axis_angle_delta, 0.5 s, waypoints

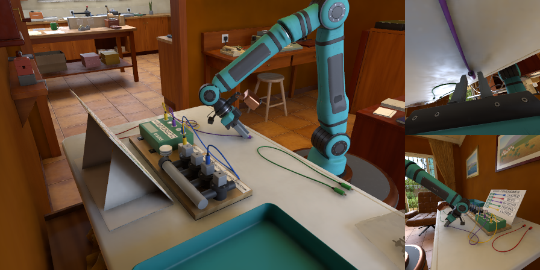R 523 28 20, -61 32 -72, -46 -89 0, 24. Camera 980 999 558, -24 -86 -46, -96 27 -1

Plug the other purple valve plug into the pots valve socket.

position: -0.1 0.1 -0.4; rotation: 0.21 -0.97 0.15 0.1; gripper: 0.0
